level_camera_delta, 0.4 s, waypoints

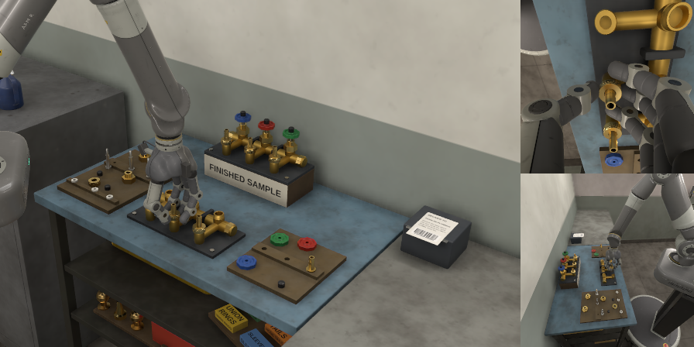R -188 857 1379, 0 100 0, 70 0 72, 23, tips 0 -21 176, 30 9 175, 0 26 179, -30 9 175. Base. Camera 917, 1 48 88, 100 -2 0

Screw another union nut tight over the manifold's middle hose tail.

R500499503500598501486t500513495i500500500m500484496r500500500 B500500500
